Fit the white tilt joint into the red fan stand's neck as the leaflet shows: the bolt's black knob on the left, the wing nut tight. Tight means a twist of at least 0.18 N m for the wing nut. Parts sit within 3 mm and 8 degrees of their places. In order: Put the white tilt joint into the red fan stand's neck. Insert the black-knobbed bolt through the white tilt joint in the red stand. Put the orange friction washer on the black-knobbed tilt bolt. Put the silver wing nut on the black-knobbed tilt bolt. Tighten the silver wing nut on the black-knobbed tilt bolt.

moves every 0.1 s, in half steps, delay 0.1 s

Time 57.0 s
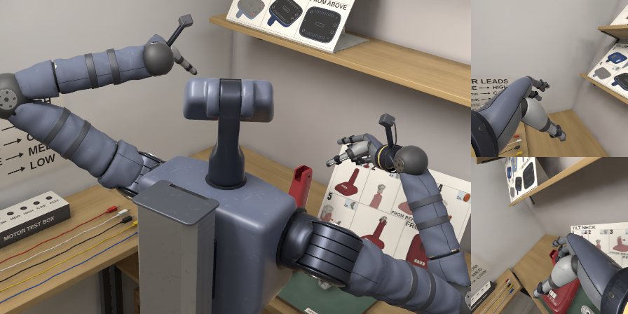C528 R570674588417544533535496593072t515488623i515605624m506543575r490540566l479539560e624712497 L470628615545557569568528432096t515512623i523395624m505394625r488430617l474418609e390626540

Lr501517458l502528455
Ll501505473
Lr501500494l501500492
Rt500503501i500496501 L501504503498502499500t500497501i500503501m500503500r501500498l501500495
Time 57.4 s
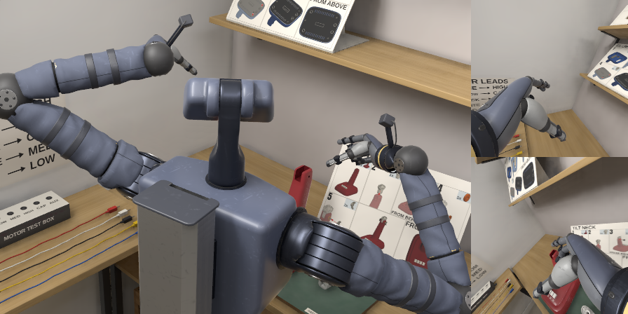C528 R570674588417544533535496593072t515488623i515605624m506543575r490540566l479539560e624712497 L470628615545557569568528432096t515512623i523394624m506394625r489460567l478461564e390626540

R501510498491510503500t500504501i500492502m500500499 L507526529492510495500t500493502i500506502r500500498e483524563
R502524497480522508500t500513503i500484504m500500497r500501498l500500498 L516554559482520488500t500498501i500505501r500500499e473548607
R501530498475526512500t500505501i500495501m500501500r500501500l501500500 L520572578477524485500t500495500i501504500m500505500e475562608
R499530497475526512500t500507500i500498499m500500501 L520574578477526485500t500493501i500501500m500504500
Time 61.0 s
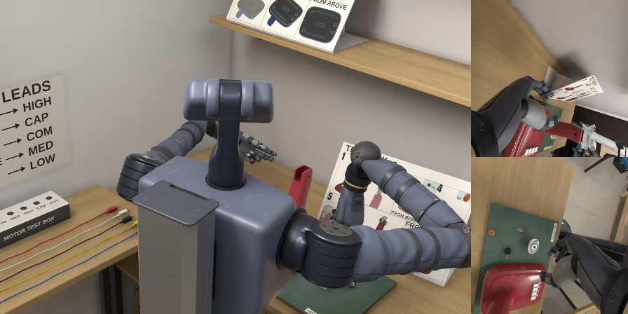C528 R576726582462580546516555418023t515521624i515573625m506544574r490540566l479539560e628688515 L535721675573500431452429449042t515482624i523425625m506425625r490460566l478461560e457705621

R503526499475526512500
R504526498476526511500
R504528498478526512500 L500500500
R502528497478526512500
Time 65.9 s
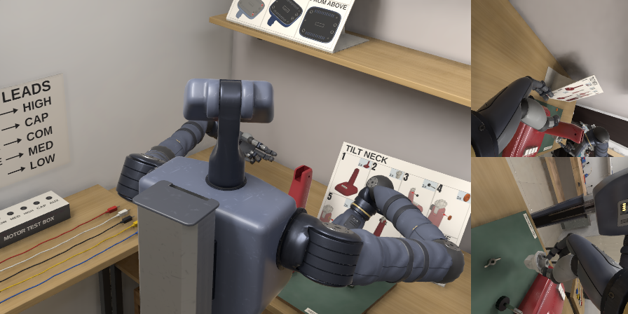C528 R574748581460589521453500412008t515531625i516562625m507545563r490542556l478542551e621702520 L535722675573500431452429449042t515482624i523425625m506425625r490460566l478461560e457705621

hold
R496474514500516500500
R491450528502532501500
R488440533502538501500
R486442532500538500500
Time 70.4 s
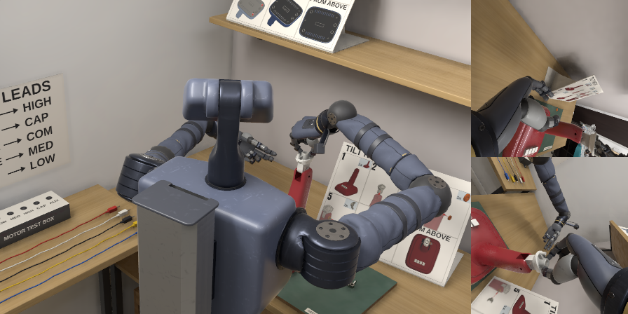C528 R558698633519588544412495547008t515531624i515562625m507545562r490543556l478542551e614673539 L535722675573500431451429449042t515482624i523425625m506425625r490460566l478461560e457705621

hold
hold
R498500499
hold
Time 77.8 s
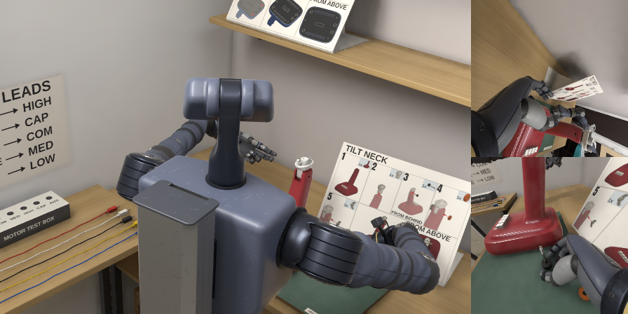C528 R582771605435570471459500591019t516524624i515571626m507544574r490541567l479539559e612715524 L535722675573500431452429449042t515482624i523425625m506425625r490460566l478461560e457705621

R500476500t499504500i500494500
R500460500t500504500i500494500
R501454498t500504500i500494500
R501462498t500504500i500494500
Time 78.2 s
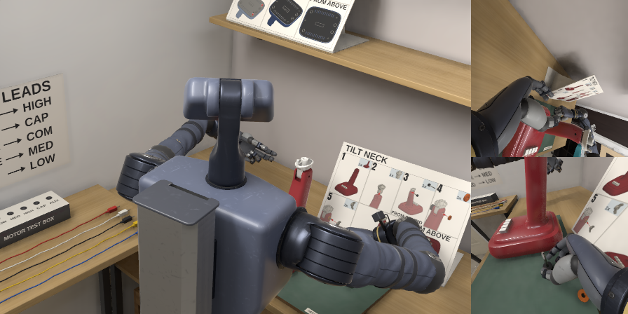C528 R582765605435570471459500591010t515529625i515564626m507544574r490541567l479539559e614713523 L535722675573500431452429449042t515482624i523425625m506425625r490460566l478461560e457705621

R500478500t500504500i501494500
Rt500505500i501494500
R500500500t500505500i501494500
Rt500505500i501494500
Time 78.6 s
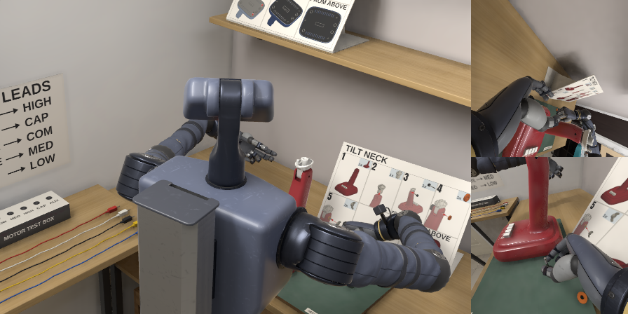C528 R582761605435570471459500591001t515534625i516556626m507544574r490541567l479539559e616710521 L535722675573500431452429449042t515482624i523425625m506425625r490460566l478461560e457705621

Rt500505500i501495499
Rt500503499i501495498
Rt500501499i500498499
Rt500500499i500501500
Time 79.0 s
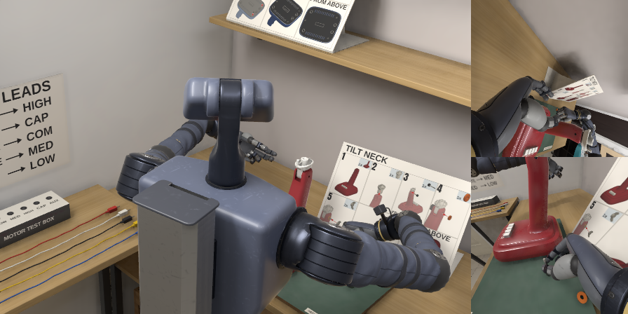C528 R582761605435570471459500591000t515536625i517553626m507544574r490541567l479539559e616710522 L535722675573500431452429449042t515482624i523425625m506425625r490460566l478461560e457705621

Rt500498500i499503501
Rt500497500i499504500
Rt500496500i499504500
Rt500492500i499509499
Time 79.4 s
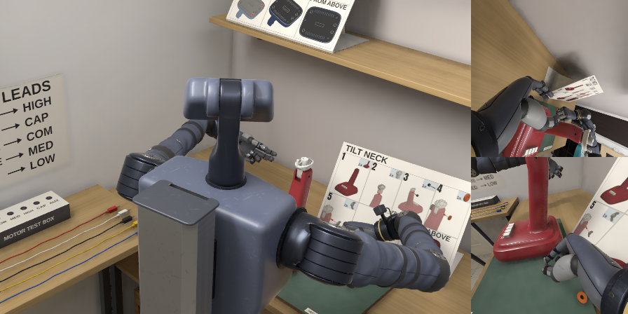C528 R582761605435570471459500591002t515533625i516557626m507544574r490541567l479539559e616711522 L535722675573500431452429449042t515482624i523425625m506425625r490460566l478461560e457705621

Rt500485500i499516499
Rt500486500i500516500
Rt500492500i500511500
hold
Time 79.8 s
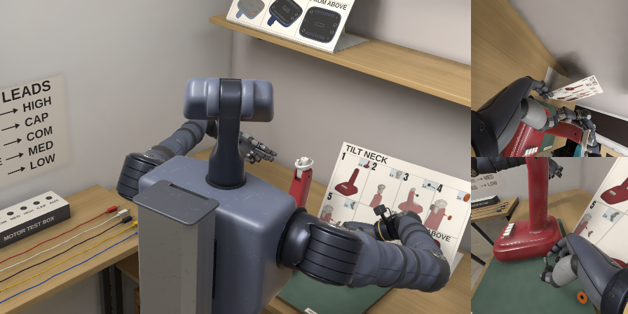C528 R582761605435570471459500591025t515519625i515573626m507544574r490541567l479539559e616711522 L535722675573500431452429449042t515482624i523425625m506425625r490460566l478461560e457705621

hold
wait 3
R500516500
R500532500
R498536499
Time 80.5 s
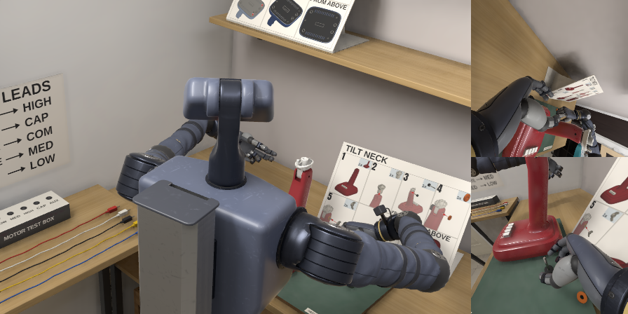C528 R582763605435570471459500591027t515518625i515576626m507544574r490541567l479539559e616711522 L535722675573500431452429449042t515482624i523425625m506425625r490460566l478461560e457705621

R500532500
R500528500
R500522500
R501512498
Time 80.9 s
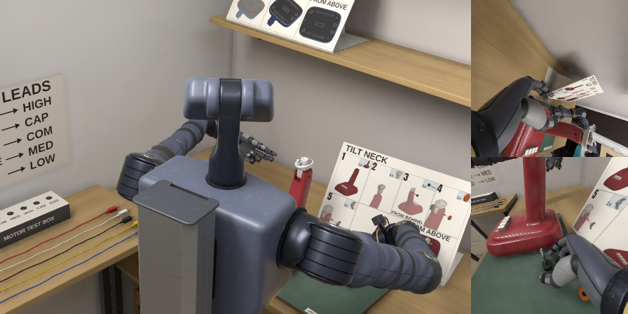C528 R582770605435570471459500591027t515518625i515576626m507544574r490541567l479539559e613714524 L535722675573500431452429449042t515482624i523425625m506425625r490460566l478461560e457705621

hold
hold
Rt499505500i500496500
Rt499506500i500495500
Ri500495500
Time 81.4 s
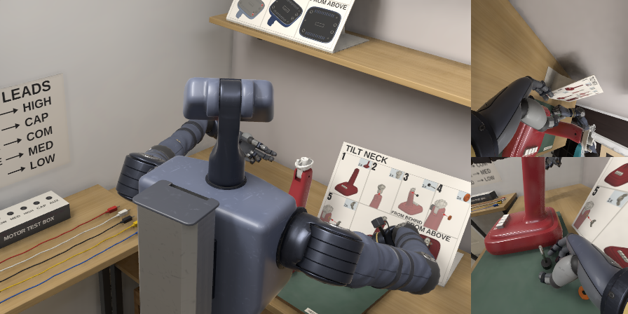C528 R582771605435570471459500591026t516519625i515575626m507544574r490541567l479539559e612714524 L535722675573500431452429449042t515482624i523425625m506425625r490460566l478461560e457705621

Rt499506500i500495500
Rt499505500i500494500
Rt499506500i500494500
Rt499506499i500494499
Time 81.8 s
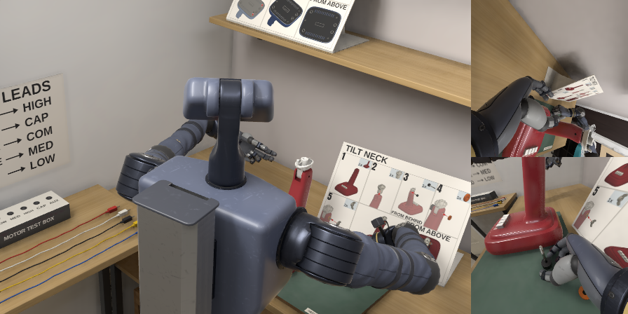C528 R582771605435570471459500591018t516524625i516570626m507544574r490541567l479539559e612714524 L535722675573500431452429449042t515482624i523425625m506425625r490460566l478461560e457705621

Rt499506499i500493499
R500498500t499506500i500494500
R500484500t499504499i500496499r500500499
R500468500t500511497i501490497m500500498r500500497l500501498
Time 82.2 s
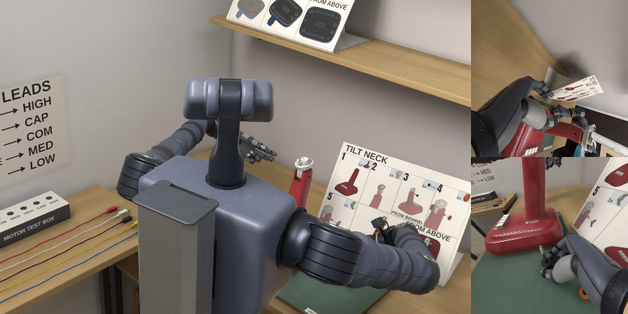C528 R582771605435570471459500591011t516528625i515565626m507544574r490541567l479539559e612714524 L535722675573500431452429449042t515482624i523425625m506425625r490460566l478461560e457705621

R500456500t501511496i502489496m500500497l501500497
R498454499t501509497i501492497m500500497r500500497l501500497
R500470500m500500497r500500497l501500498
R500488500m500500497r500500497l500500498
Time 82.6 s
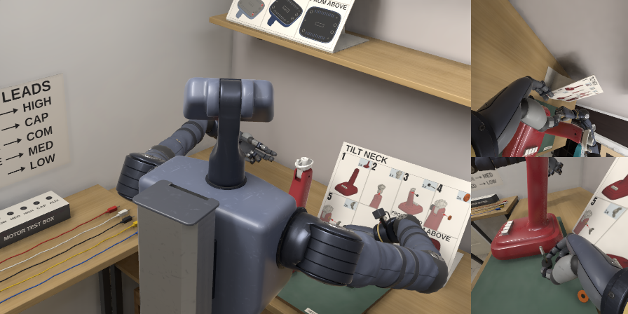C528 R582763604435570471459500591010t516529624i515564625m507544571r490540563l479539557e616711522 L535722675573500431451429449042t515482624i523425625m506425625r490460566l478461560e457705621

R500498500i501492498m500500497r500500497l500500498
hold
Rm500500497r500500497l500501498
hold
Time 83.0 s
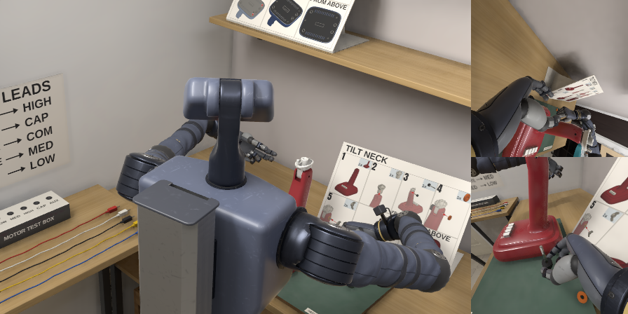C528 R582761605435570471459500591010t516529624i515565625m507544568r490540560l479539554e616710521 L535722675573500431452429449042t515482624i523425625m506425625r490460566l478461560e457705621

R498496499501498498500m500500497r500501497l500501498
R492484495507488490500
R482470491514478483500m500501498l500501499
R479462488516474479500t501508498m500501498r499501499l500501499
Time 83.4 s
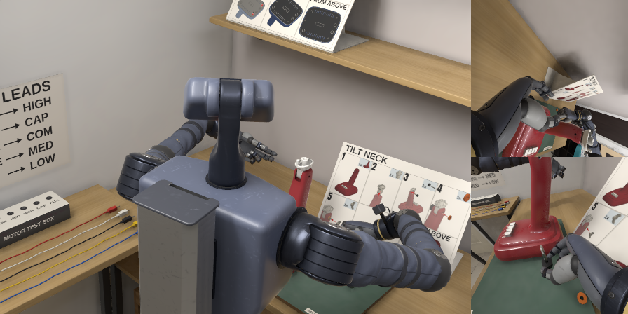C528 R582760604438573470456499590010t516530624i515565625m507544565r490541557l479541552e617709521 L535722675573500431452429449042t515482624i523425625m506425625r490460566l478461560e457705621

R477464487517474478500t501509498i502491498
R479464488517474478500r499502499
R480464487516472479500t500508498i501492498
R480462487516472479500
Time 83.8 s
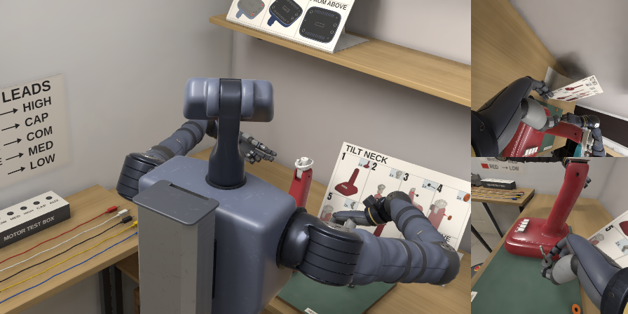C528 R578753602457585470439497579010t516530624i516565625m507545563r490542556l478542551e620704521 L535722675573500431451429449042t515482624i523425625m506425625r490460566l478461560e457705621

R478464486516472479500t501508498
R478464486516474479500
R478464486517474478500
R478464486517472478500
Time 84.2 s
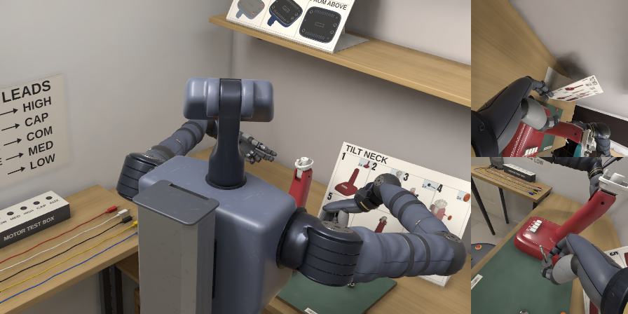C528 R574745599477594474423499564011t516529624i515565625m507545563r490543556l478542551e622697521 L535722675573500431451429449042t515482624i523425625m506425625r490460566l478461560e457705621

R478464486514472478500
R478464486514474478500
R478466486516474479500
R478468490516472479500
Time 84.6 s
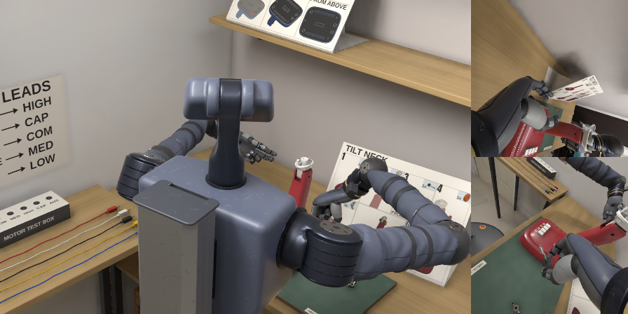C528 R570738596498599484412506548011t516529624i515565625m507545563r490543556l478542551e624691522 L535722675573500431451429449042t515482624i523425625m506425625r490460566l478461560e457705621

R476470493516472479500
R474474500516474479500
R474476507516474479500
R472478513516474479500
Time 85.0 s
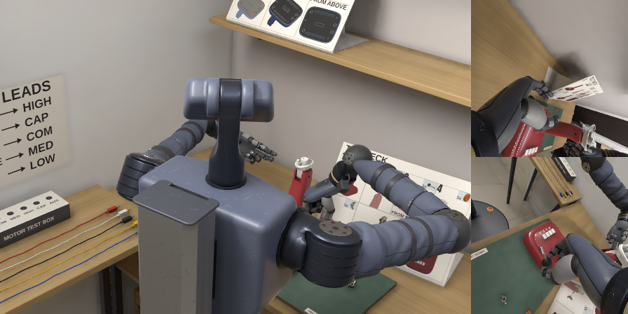C528 R566731595516599498406516530011t516529624i515565625m507545563r490543556l478542551e623685525 L535722675573500431451429449042t515482624i523425625m506425625r490460566l478461560e457705621

R472482517516474479500
R471484519516472479500
R470484521517472478500
R471482522517474478500
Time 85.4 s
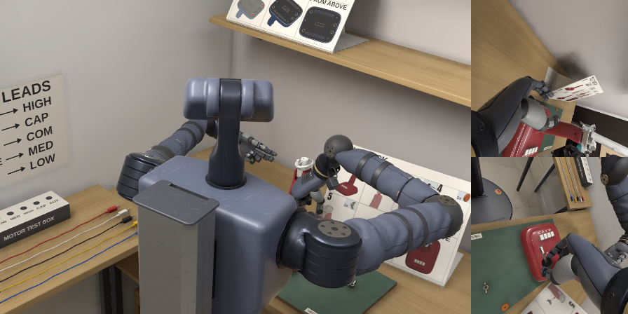C528 R560727599530594515405528513011t516529624i515565625m507545563r490543556l478542551e619681532 L535722675573500431452429449042t515482624i523425625m506425625r490460566l478461560e457705621

R471484519516474479500
R473484518516474479500
R473484518517472478500
R472484520517472478500
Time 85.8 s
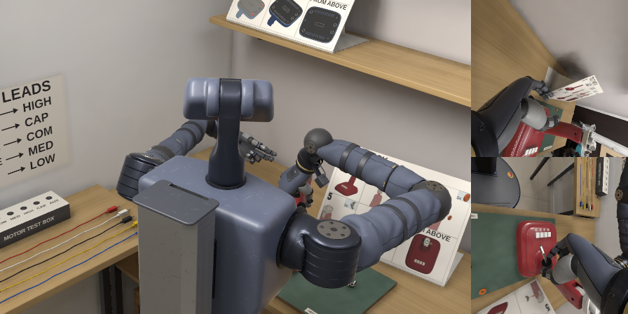C528 R554723604540585534410543499011t516529624i515565625m507545563r490543556l478542551e614676539 L535722675573500431452429449042t515482624i523425625m506425625r490460566l478461560e457705621

R471484519517474478500
R473484518516474479500
R473486518516474479500
R477486521517472478500
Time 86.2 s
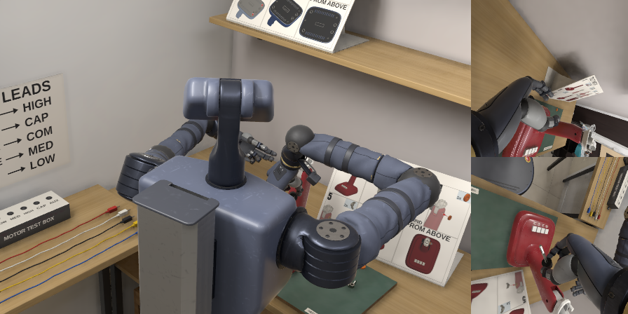C528 R548719610544573553420558488011t516529624i515565625m507545563r490543556l478542551e609671545 L535722675573500431452429449042t515482624i523425625m506425625r490460566l478461560e457705621

R477488523517472478500
R479492525516474479500
R482496527516474479500
R486500532516472479500
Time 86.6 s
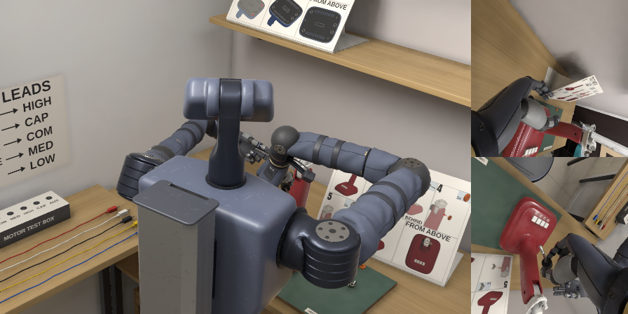C528 R543716615543557570434572481011t516529624i515565625m507545563r490543556l478542551e604668549 L535722675573500431452429449042t515482624i523425625m506425625r490460566l478461560e457705621

R488502533516472479500
R488502533517474478500t499507498
R488502533517474478500
R490502534516472479500
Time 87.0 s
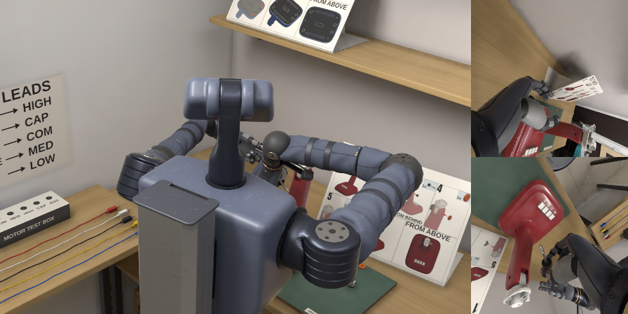C528 R540716623535541584451584479011t516529624i515565625m507545563r490543556l478542551e600667551 L535722675573500431452429449042t515482624i523425625m506425625r490460566l478461560e457705621

R490502534518472480500
R490504534519474479500
R490504534517474478500e488490507
R490502534514472478500e488492507
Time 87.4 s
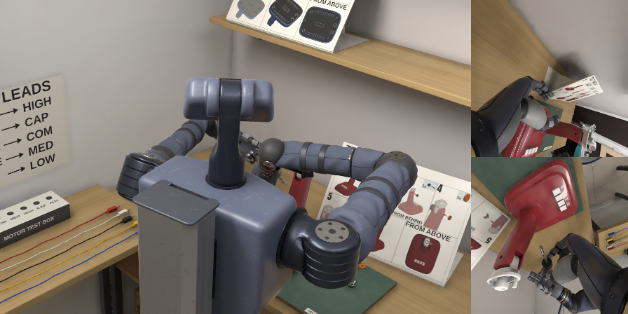C528 R537716631522525594469594482011t515529624i515564625m507545563r490543556l478542551e597667553 L535722675573500431452429449042t515482624i523425625m506425625r490460566l478461560e457705621

R491502535516472479500t501509498i501491498e492498504
R499504538515476481500t501508498
R507502536513480484500t501509498
R517500535509486489500t501507498
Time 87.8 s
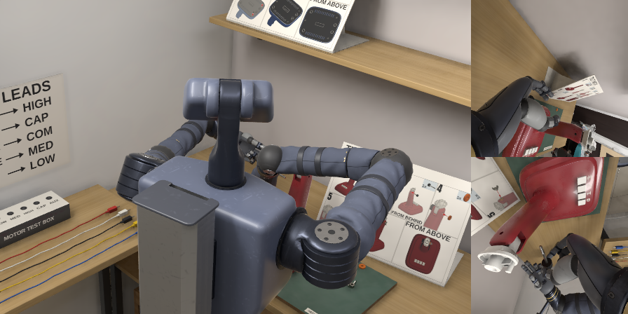C528 R534716640505511599488599489011t516529624i515565625m507545563r490543556l478542551e595666554 L535722675573500431452429449042t515482624i523425625m506425625r490460566l478461560e457705621

R524500533504492493500
R530500527502496497500
R530500520t500508498
R519500510
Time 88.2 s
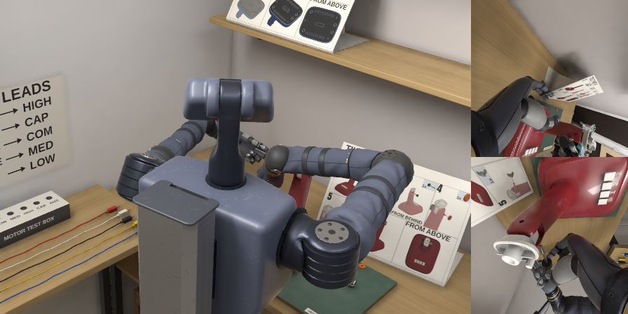C528 R539716647498506600494600493011t516529624i515564625m507545563r490543556l478542551e597667554 L535722675573500431452429449042t515482624i523425625m506425625r490460566l478461560e457705621

hold
R501498498
hold
hold
R500500500
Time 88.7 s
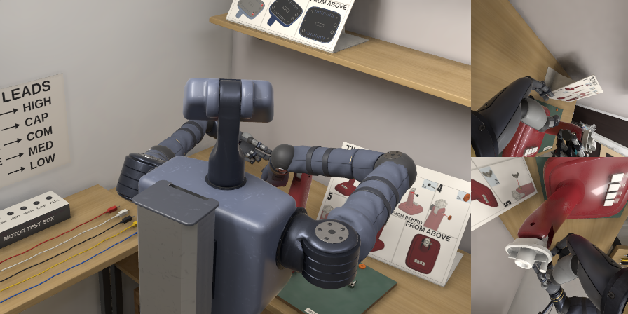C528 R542716648498506600494600494011t516529624i515564625m507545563r490543556l478542551e598667553 L535722675573500431452429449042t515482624i523425625m506425625r490460566l478461560e457705621

hold
R502500497497502498500
R505498492496502495500
R507498490498502496500
R505498492
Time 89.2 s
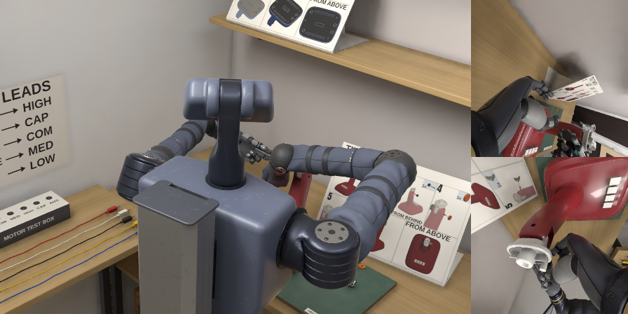C528 R542716647499508600496600492011t516529624i515564625m507545563r490543556l478542551e597666553 L535722675573500431452429449042t515482624i523425625m506425625r490460566l478461560e457705621

R506498494
hold
R502500497
R502502497
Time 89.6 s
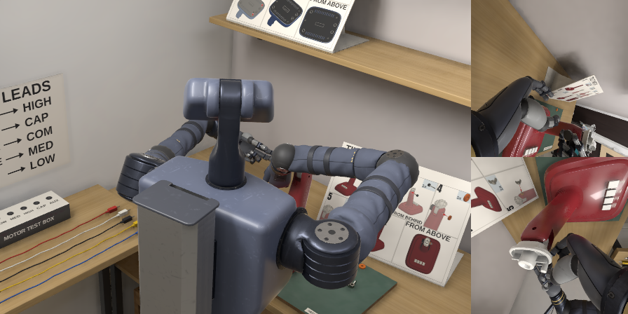C528 R543716646500508600496600492011t516529624i515564625m507545563r490543556l478542551e598666552 L535722675573500431452429449042t515482624i523425625m506425625r490460566l478461560e457705621

R505500496e501492498
R505498496
R503498495
hold
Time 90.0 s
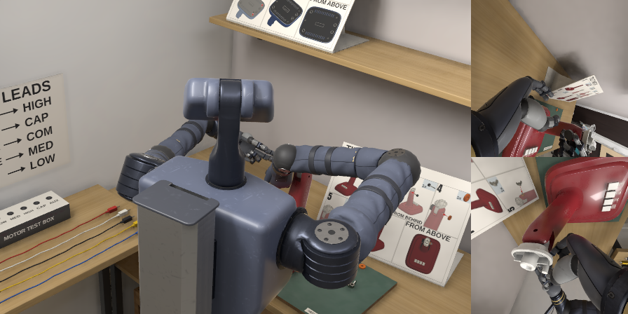C528 R544716646500508600496600492011t516529624i515564625m507545563r490543556l478542551e599664552 L535722675573500431452429449042t515482624i523425625m506425625r490460566l478461560e457705621

hold
hold
R505500496500502500500
R508500491498504499500
R509500489498510499500
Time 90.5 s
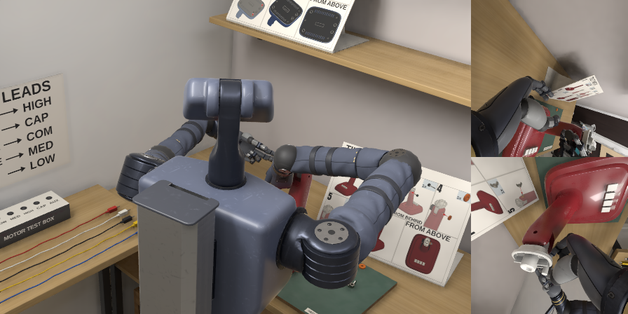C528 R545716645501508600497600492011t516529624i515564625m507545563r490543556l478542551e600664551 L535722675573500431452429449042t515482624i523425625m506425625r490460566l478461560e457705621

R508500488500518500500
R505500489500522500500
R504500491500522500500
R505500492500522500500
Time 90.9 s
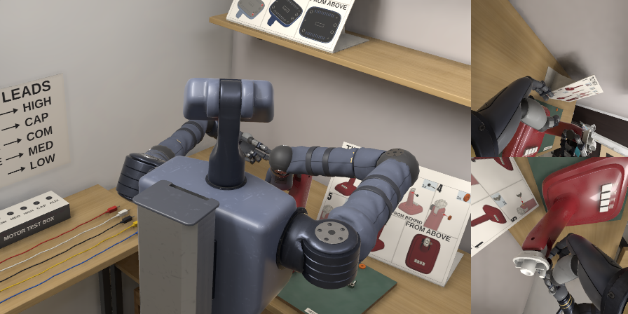C528 R547716642514509599496600491011t516529624i515564625m507545563r490543556l478542551e598665552 L535722675573500431452429449042t515482624i523425625m506425625r490460566l478461560e457705621

R507500490500522500500t501506499i501494498
R504498493500514500500t500502500i500498500
R501498498t500499500i500501500
Rt500498500i500502500
